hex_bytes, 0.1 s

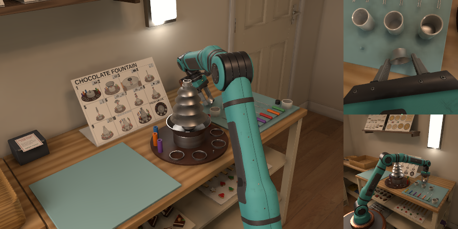R 149 692 1429, 44 87 -24, -46 0 -89, 56. Camera 729, -3 47 88, 100 5 0

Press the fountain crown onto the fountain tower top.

84C80D7737FA7E681E933
